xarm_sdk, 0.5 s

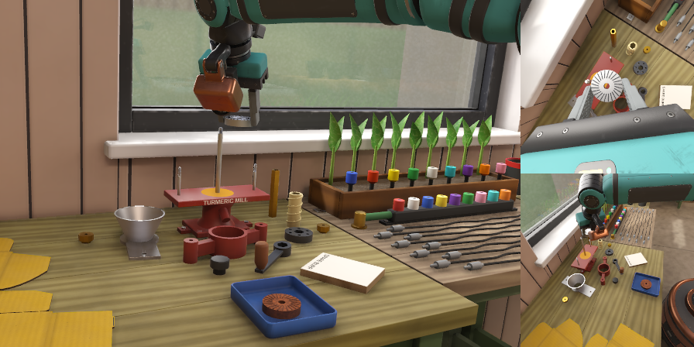R 810 229 231, 35 -26 -90, -59 -80 0, 52. Camera -184 552 372, 91 -34 -23, -34 -94 7
arm.set_servo_cartesian([810.0, 228.6, 231.0, 180.0, -25.6, -36.5])
arm.set_gripper_position(400)

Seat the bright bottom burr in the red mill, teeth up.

arm.set_servo_cartesian([848.0, 253.6, 229.1, 179.8, -25.6, -42.2])
arm.set_gripper_position(324)
